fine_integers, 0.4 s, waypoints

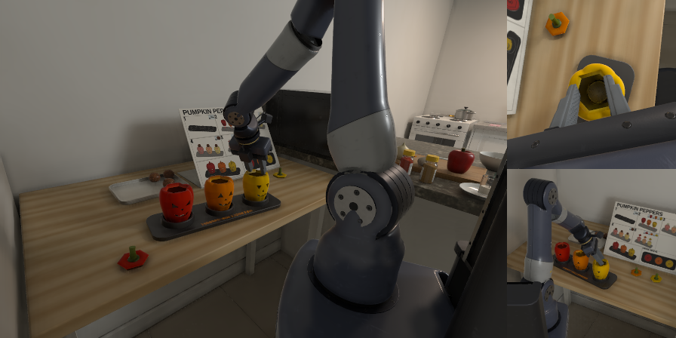R 352 -258 980, -5 -53 -85, -100 9 0, 35. Base. Camera 116 431 1237, 32 -89 -33, -93 -35 5
35231,-25768,98047,18029,-19767,5161,3494,0,0,0

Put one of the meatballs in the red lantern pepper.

35231,-25768,99447,18029,-19765,5162,3494,7,2,0
